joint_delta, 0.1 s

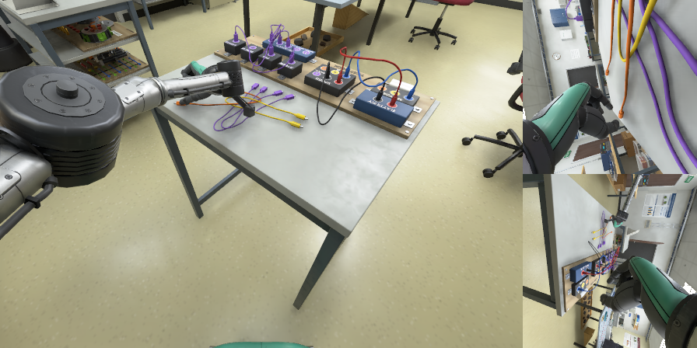R joints 93 100 -69 108 124 -50 -97, 518 -419 223, 76 -14 -64, 18 98 -1, 13, tips 15 27 124, 15 67 125, 6 43 74, -10 40 66, -21 39 59. L joints 98 1 -120 35 44 -69 37, 753 214 30, 6 83 -55, -100 3 -5, 13, tips 15 -27 124, 15 -67 125, 6 -44 74, -10 -40 66, -21 -39 60. Torso joints 198. Base. Head 0 40. Camera 162 0 400, 64 0 -77, 0 -100 0

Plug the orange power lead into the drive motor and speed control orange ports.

R500500500500500500501501t500499500i500500500m500500499r500500499l500500500 L505517500523497509505499t500500500i500499500m500500499r500500500l500500499 B500500500 E501500
